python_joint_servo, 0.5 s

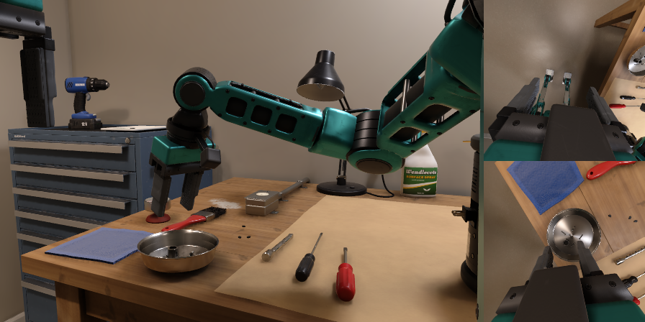R joints 41 48 -32 98 46 -94 45, 523 -352 884, 32 -11 -94, -34 -94 -1, 50. L joints 102 7 -87 74 101 -98 68, 472 -19 1045, 0 0 -100, 0 -100 0, 94. Torso joints 175. Camera 128 182 1052, 43 -89 -14, -90 -44 -1
right.servo_j([0.709, 0.846, -0.555, 1.705, 0.806, -1.649, 0.788])
right.gripper.move(0.050)
left.servo_j([1.787, 0.125, -1.511, 1.297, 1.756, -1.710, 1.191])
left.gripper.move(0.094)
torso.move(0.175)

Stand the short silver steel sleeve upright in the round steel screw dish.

right.servo_j([0.778, 0.845, -0.540, 1.721, 0.835, -1.736, 0.783])
right.gripper.move(0.094)
